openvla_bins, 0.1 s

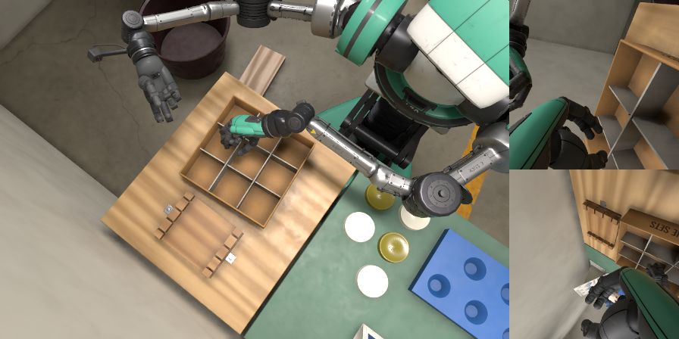R -203 -129 754, 40 63 -66, 16 66 73, 21, tips 15 29 124, 24 64 125, 6 65 125, -10 41 66, -21 39 59. L -52 -59 930, -39 64 66, 81 58 -9, 23, tips 15 -28 125, 24 -66 126, 6 -66 125, -10 -41 64, -22 -40 58. Base. Camera 990, -1 -23 -97

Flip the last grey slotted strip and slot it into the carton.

128 128 128 128 128 128 56 128 128 128 128 128 128 128 128 128 128 128 128 128 128 128 142 131 118 128 128 128 75 128 129 128 128 127 128 128 127 128 128 128 128 128 128 128 128 128 128
